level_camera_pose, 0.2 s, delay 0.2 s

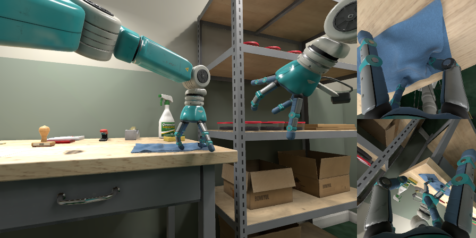R 232 -47 405, -30 60 74, -95 -11 -30, 53, tips 0 -33 123, 96 0 109, 0 33 124, -96 0 109. L 42 62 494, -5 99 8, 88 1 47, 54, tips 0 33 123, 95 0 109, 0 -34 123, -96 0 108. Camera 976, 0 -5 100, 100 0 0
R558488351470560574405489470053t500500500i500500500m500500500r500500500 L510516373495599508588501547054t500500500i500500500m500500500r500500500

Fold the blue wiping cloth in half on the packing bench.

R558488351470560574405490470053t500499500 L512516373495599509592502538074t500509500i501500499m500489500
